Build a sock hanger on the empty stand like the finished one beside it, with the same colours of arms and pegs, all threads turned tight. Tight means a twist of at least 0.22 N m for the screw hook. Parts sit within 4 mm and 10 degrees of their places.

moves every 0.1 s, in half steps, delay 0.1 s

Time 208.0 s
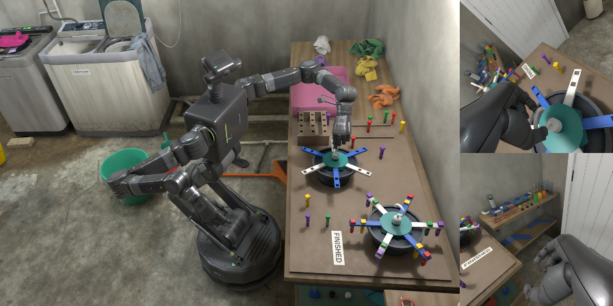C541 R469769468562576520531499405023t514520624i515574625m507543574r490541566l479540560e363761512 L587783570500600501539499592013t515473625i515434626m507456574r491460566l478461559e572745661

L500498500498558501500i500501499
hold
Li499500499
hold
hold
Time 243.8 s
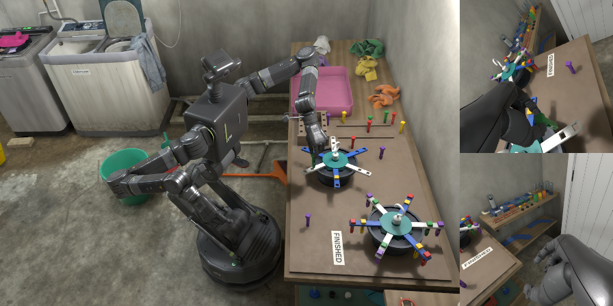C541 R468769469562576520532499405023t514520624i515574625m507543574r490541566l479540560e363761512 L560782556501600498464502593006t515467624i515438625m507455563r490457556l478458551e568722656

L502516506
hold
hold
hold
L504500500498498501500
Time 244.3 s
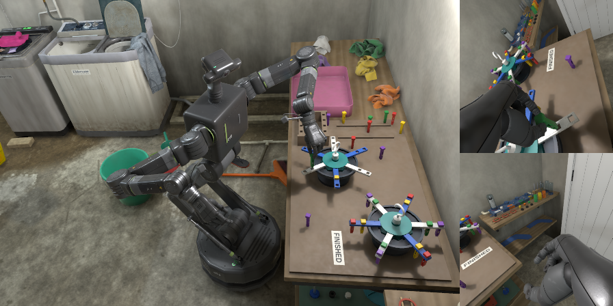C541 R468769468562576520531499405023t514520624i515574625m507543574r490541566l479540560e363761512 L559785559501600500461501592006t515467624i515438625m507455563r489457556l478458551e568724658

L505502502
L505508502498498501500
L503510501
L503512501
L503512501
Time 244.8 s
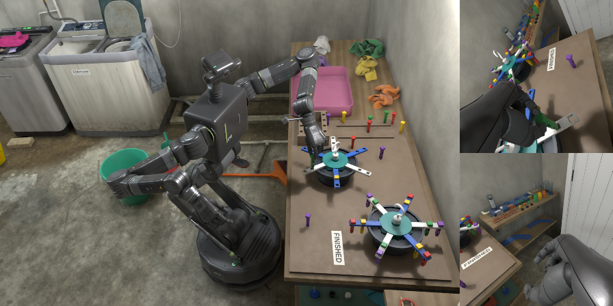C541 R468769468562576520531499405023t514520624i515574625m507543574r490541566l479540560e363761512 L560787559501600499460502592006t515467624i515438625m507455563r489457556l478458551e568725658

L503522501
L501534502
L501548502
L503556501
L503554501e508524493
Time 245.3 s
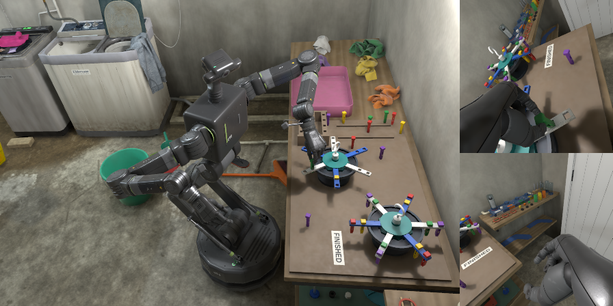C541 R468769468562576520531499405023t514520624i515574625m507543574r490541566l479540560e363761512 L560795559501600499460502592006t515467624i515438625m507455563r489457556l478458551e569729657

L503544501
L500528500
L501516502
L503504501
hold
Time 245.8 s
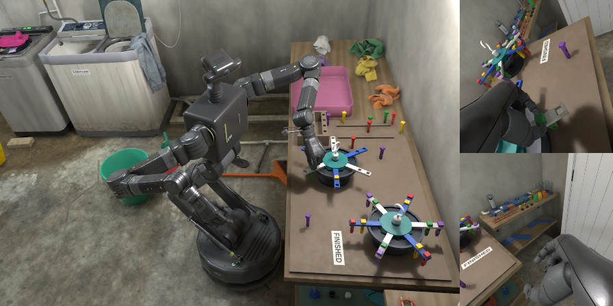C541 R468769468562576520531499405023t514520624i515574625m507543574r490541566l479540560e363761512 L559803559501600499460502592006t515467624i515438625m507455563r489457556l478458551e571734656

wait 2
Lt500492498i501508498
Lt500497499i500503499
Lt500501500i500499500
Lt500501500i500499500
Lt500502500i500498500
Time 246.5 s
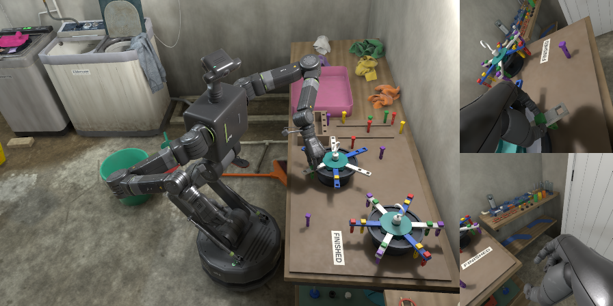C541 R468769468562576520531499405023t514520624i515574625m507543574r490541566l479540560e363761512 L560803559501600499460502592007t515468624i515437626m507455563r489457556l478458551e571734656

Lt500502500i500498500
Lt500506500i500495500m500500502r500501501l500501501
Lt500506500m500499504r500501502
Lm500500506r500502506l501502505
Lm500500506r500501504l501501504
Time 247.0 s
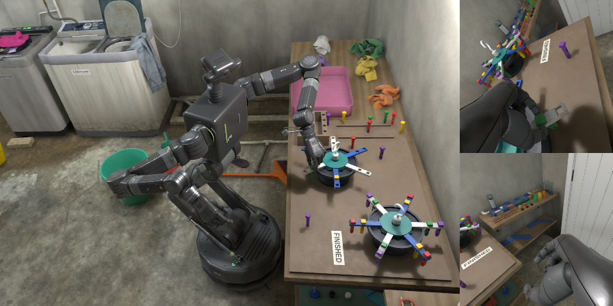C541 R468769468562576520531499405023t514520624i515574625m507543574r490541566l479540560e363761512 L560803559501600499460502592016t515474624i515431626m507454565r490458557l478459552e571734656

Lr500501507l501501506
hold
Lm499500502r500501504l501501504
L503498501l500500502
L503492501
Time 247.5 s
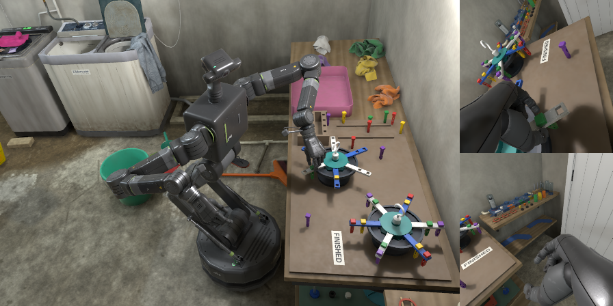C541 R468769468562576520531499405023t514520624i515574625m507543574r490541566l479540560e363761512 L560803559501600499460502592018t515475624i515431626m507455571r490460565l479461559e571734656

L503468501m500500501
L501440502
L504410505m500501501e485452518
L511394511e480444527
L528394530500498500500m500501501e476454545
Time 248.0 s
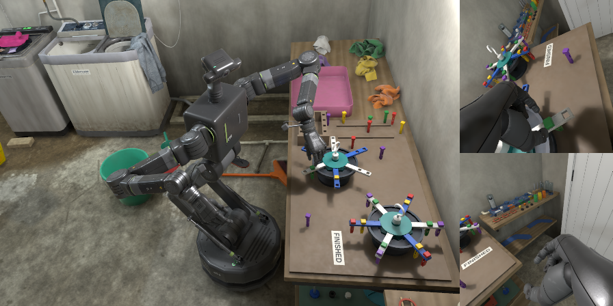C541 R469769468562576520531499405023t514520624i515574625m507543574r490541566l479540560e363761512 L560793559501600498460502592018t515475624i515431626m506455572r490460566l478461560e569728658

L549408550500494500500m500500501e477476564
L566440569500492500500m500500502e478498577
L576470578500492500500e478512579
L583490584501492502500
L584498586501492502500
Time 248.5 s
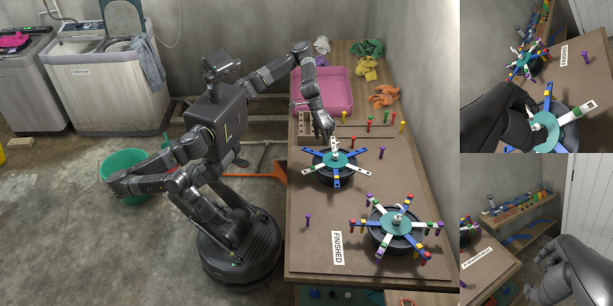C541 R468769469562576520531499405023t514520624i515574625m507543574r490541566l479540560e363761512 L572774572501600498456502590017t515475624i515431626m506456574r490460566l478461560e564723674

L584510586503492501500
L584516586502490499500
L582524582500490500500e477530551
L582530582500492500500
L580536581500492500500
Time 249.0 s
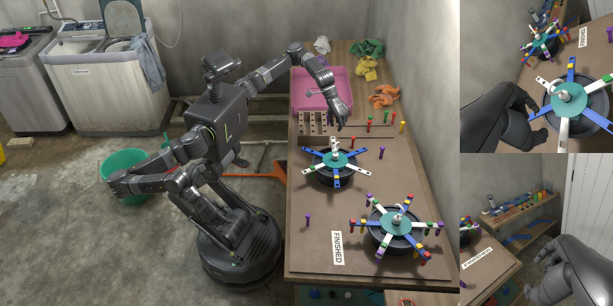C541 R468769468562576520531499405023t514520624i515574625m507543574r490541566l479540560e363761512 L592776593501600499449502586017t515475624i515431626m506456574r490460566l478461560e558732690

L580538581502492499500
L580538581502492499500
L580538581502492499500
L579538579500490500500e490514514
L579538579500490500500
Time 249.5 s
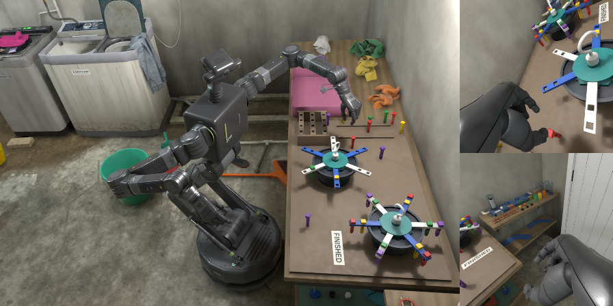C541 R468769469562576520531499405023t514520624i515574625m507543574r490541566l479540560e363761512 L613787616500600499443501582017t515475624i515431626m506456574r490460566l478461560e553741699

L580536581500492500500
L580538581502492499500
L581538581502492499500
L579538579502492499500
L579538579500492500500e521506477
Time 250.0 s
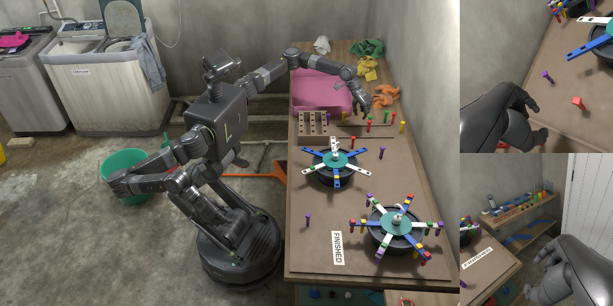C541 R469769469562576520531499405023t514520624i515574625m507543574r490541566l479540560e363760512 L633796636500600499437501578017t515475624i515431626m506456574r490460566l478461560e555744697

L576536576500492500500
L568532568502492499500
L555530554502494499500
L534528534502496499500
L517522517
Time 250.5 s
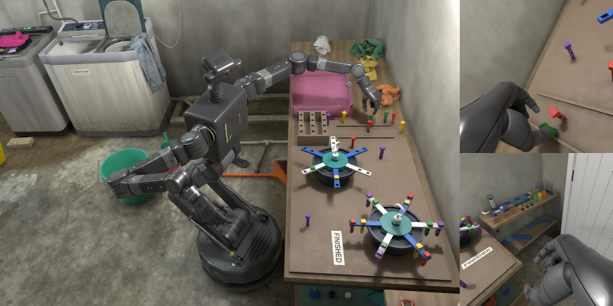C541 R469769469562576520531499405023t514520624i515574625m507543574r490541566l479540560e363761512 L648804652500600499433500574017t515475624i515431626m506456574r490460566l478461560e560747690

L506512504
hold
hold
hold
hold
hold
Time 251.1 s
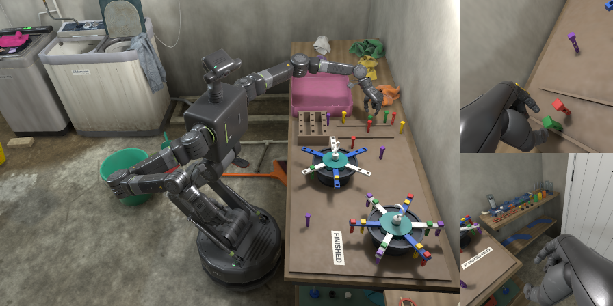C541 R469769469562576520531499405023t514520624i515574625m507543574r490541566l479540560e363761512 L650807654500600500432500574017t515475624i515431626m506456574r490460566l478461560e561748688

L501498497
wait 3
L499516496
L499532496
L499536496
L501526497
L501514497
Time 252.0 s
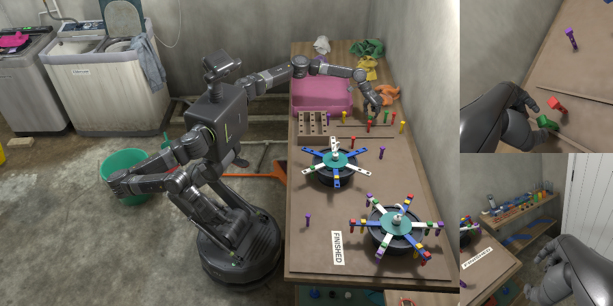C541 R469769469562576520531499405023t514520624i515574625m507543574r490541566l479540560e363761512 L650813654500600500432500574017t515475624i515431626m506456574r490460566l478461560e562751688

L502508499
hold
hold
L499500498
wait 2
Lt500495500i500506500
hold
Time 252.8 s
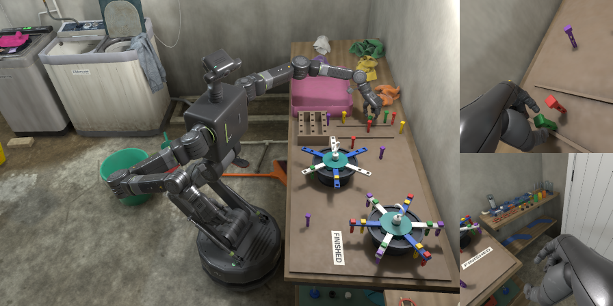C541 R469769469562576520531499405023t514520624i515574625m507543574r490541566l479540560e363761512 L650814654500600500432500574017t515475624i515431626m506456574r490460566l478461560e562751688

Lt500495500i500507500
Lt500496500i500507500
Lt500496500i500507500
Lt500501500i500504499
Lt501496499i501506498m500500499
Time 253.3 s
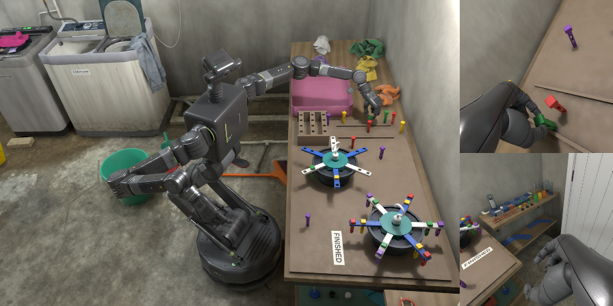C541 R469769469562576520531499405023t514520624i515574625m507543574r490541566l479540560e363761512 L650814654500600500432500574008t515470625i515439627m506456575r490460566l478461560e562751688

Lt501490497i502509496m500500497r500499498l501500498
Lt502486496i502510496r500500497
Lt501487496m500500497l501499497
L502482499i501511497m500500497r500500497
L502456499m500500497r500500497l501500498
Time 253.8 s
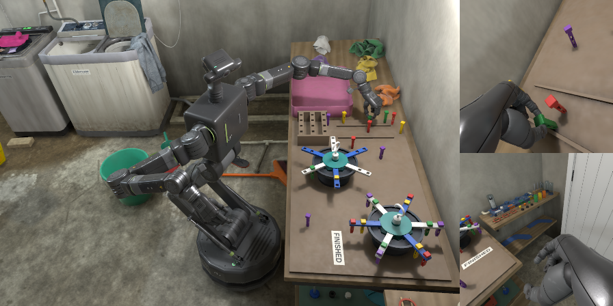C541 R469769469562576520531499405023t514520624i515574625m507543574r490541566l479540560e363761512 L650814654500600500432500574006t515469624i516440625m506456572r490460563l479460557e562751688

L501424497m500500497l500500498
L499402498t501489497i502512496m500500497r500500497l500500498e496456506
L489398489500496500500
L475408473500490500500m500500497r500499497l500499498
L453436454500484500500
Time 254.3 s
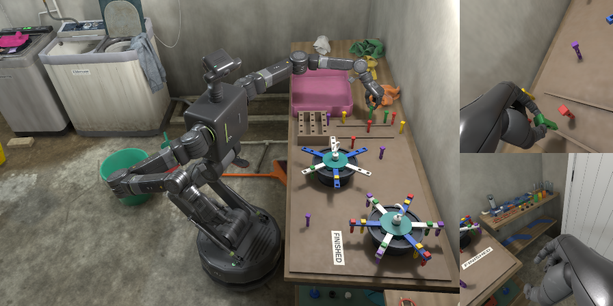C541 R469769469562576520531499405023t514520624i515574625m507543574r490541566l479540560e363760512 L649794653500600500431500572006t515469624i516440626m506456567r490460559l479460554e559742691

L434460437500478500500m500500497r500499498l500499498
L423480426500474500500
L420486423500472500500m500499497r500499499l500499498
L419486419498472501500
L419486421498472501500e490486508
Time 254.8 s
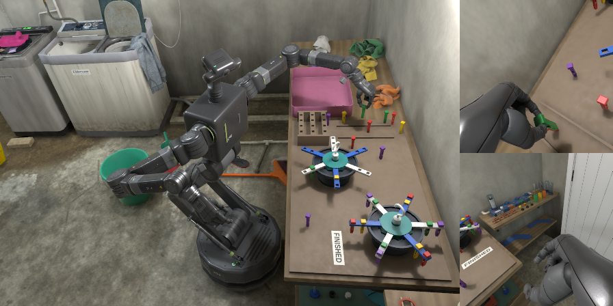C541 R469769469562576520531499405023t514520624i515574625m507543574r490541566l479540560e363761512 L632786637501600500418501557007t515469624i516440626m506455563r490458557l478458551e552740701

L421488421498472501500r500499499
L421486421500472500500
L421488421501472502500
L419488421501470502500
L422492422499470503500e529464451
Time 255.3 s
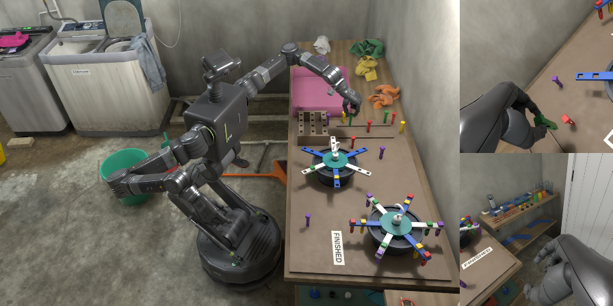C541 R468769469562576520531499405023t514520624i515574625m507543574r490541566l479540560e363760512 L613783619502600500408502538007t515469624i516440626m506454562r490458556l478458551e553736698

L422496422498472501500e531456439
L428500429500474500500
L439508440500478500500
L459516460499484503500
L480522480
